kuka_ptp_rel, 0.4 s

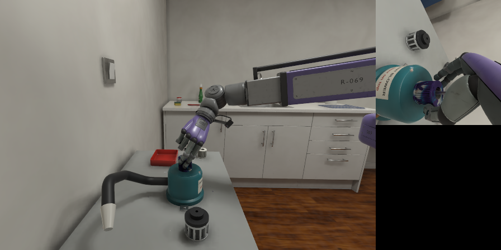R joints 7 81 73 46 -68 -125, 669 50 127, 50 4 -87, -8 100 0, 44, tips 15 18 122, 23 81 123, 6 73 123, -9 31 78, -18 32 70. Torso joints 699. Base. Camera 549 565 361, 21 -95 -23, -98 -22 1

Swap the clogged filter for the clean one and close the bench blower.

GRIP(46.1)
SET_thumb({thumb_x 0.2, thumb_y -3.9, thumb_z 0.1})
SET_index({index_x 0.0, index_y -1.6, index_z 0.0})
SET_middle({middle_x 0.0, middle_y 2.5, middle_z -0.8})
